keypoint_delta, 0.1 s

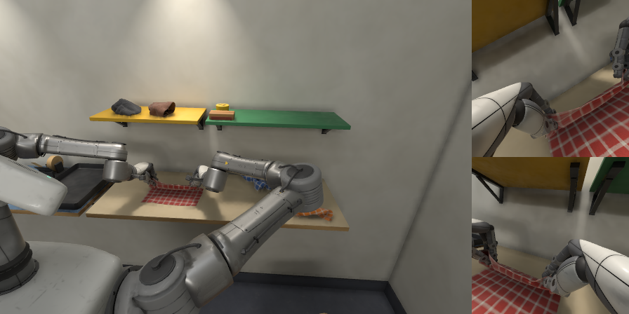R -176 551 904, -49 80 34, 3 -38 93, 0, tips 18 45 134, 25 57 136, 6 58 135, -11 52 131. L -358 565 930, 19 92 35, -13 37 -92, 0, tips 18 -46 134, 27 -54 136, 4 -52 135, -11 -51 131. Base. Camera 622, 1 42 91, 100 -2 0

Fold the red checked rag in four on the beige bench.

R496509484505502500505502500t501515494i497488495m500495497r500500500 L499510489500500501500500501t504465481i492522489m502510494r500500500 B500500500
